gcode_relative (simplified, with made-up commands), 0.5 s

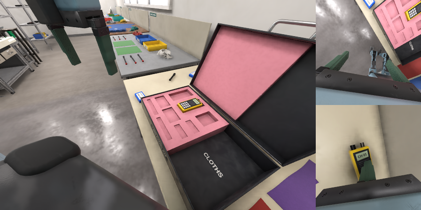R 497 -692 47, 39 -35 -85, 59 -61 52, 0. L 365 276 321, 0 0 -100, 0 -100 0, 110. Base. Head 25 44. Camera 210 35 423, 65 30 -70, 42 -91 0

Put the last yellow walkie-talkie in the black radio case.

T1 G91 G1 X-1.8 Y-1.0 Z10.8 A2.4 B2.9 C-0.4 S22.0
